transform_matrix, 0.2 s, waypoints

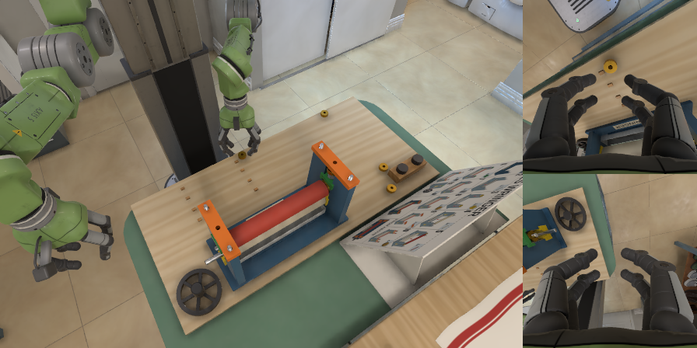R 516 -357 263, 0 1 -100, -20 -98 -1, 33, tips 18 -25 147, 18 24 146, -18 24 147, -18 -24 146. L 323 43 80, 15 -9 -99, 50 86 0, 39, tips 19 28 147, 18 -28 147, -18 -27 147, -18 27 147. Base. Camera 851 -181 800, -48 26 -83, 51 86 -3
right matrix: 0.980 -0.198 0.000 0.516 -0.198 -0.980 0.005 -0.357 -0.001 -0.005 -1.000 0.263; gripper: 0.033; thumb: 0.018 -0.025 0.147; index: 0.018 0.024 0.146; middle: -0.018 0.024 0.147; ring: -0.018 -0.024 0.146
left matrix: -0.852 0.502 0.147 0.323 0.495 0.865 -0.087 0.043 -0.171 -0.002 -0.985 0.080; gripper: 0.039; thumb: 0.019 0.028 0.147; index: 0.018 -0.028 0.147; middle: -0.018 -0.027 0.147; ring: -0.018 0.027 0.147
base: 0.000 0.000 0.000

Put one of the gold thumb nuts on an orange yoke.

right matrix: 0.979 -0.204 0.000 0.517 -0.204 -0.979 -0.001 -0.357 0.000 0.001 -1.000 0.263; gripper: 0.032; thumb: 0.018 -0.024 0.147; index: 0.018 0.024 0.147; middle: -0.018 0.025 0.147; ring: -0.018 -0.024 0.147
left matrix: -0.854 0.502 0.140 0.324 0.495 0.865 -0.083 0.043 -0.163 -0.002 -0.987 0.059; middle: -0.018 -0.028 0.147; ring: -0.018 0.028 0.147
base: 0.000 -0.001 0.000
